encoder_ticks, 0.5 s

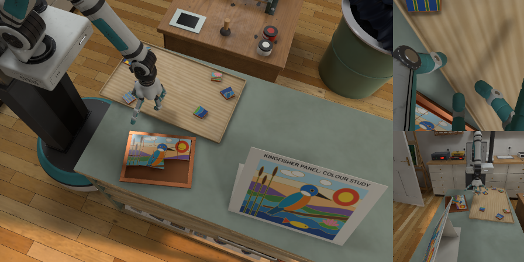R joints -4 24 123 0 33 -2, 494 30 64, 0 0 -100, 99 12 0, 50, tips 0 -37 147, 112 -36 129, 18 25 147, -18 25 147, -112 -36 129. Torso joints 683. Base. Camera 842 -515 1113, -11 42 -90, 94 34 4
2002,2326,3444,2044,2419,2020,50,0,-37,147,112,-36,129,18,25,147,-18,25,147,-112,-36,129,683,0,0,2048

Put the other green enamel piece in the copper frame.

1786,2281,3521,2051,2391,1659,50,0,-38,147,112,-36,130,18,25,147,-19,25,147,-112,-36,129,683,0,0,2048
